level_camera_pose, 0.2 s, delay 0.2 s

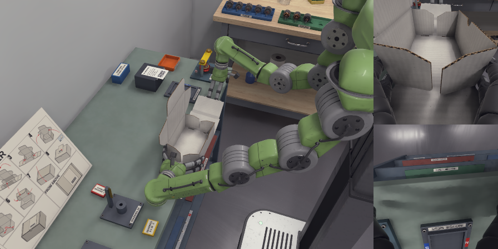R 170 1045 1268, -3 100 -9, -36 -9 -93, 126, tips 18 -101 127, 18 102 129, -18 101 129, -18 -102 129. L 11 1040 873, 36 29 89, 93 0 -38, 126, tips 18 77 145, 18 -77 143, -18 -77 145, -18 77 145. Base. Camera 1921, 2 70 71, 100 -2 0
R543761567497600491464491407126t500500500i500500500m500500500r500500500 L503760468536529589593500462126t500500500i500500500m500500500r500500500 B500500500

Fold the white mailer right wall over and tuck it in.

Rt500501500i500499500m500502498 Lt500501500i500498501m500498500r500502499
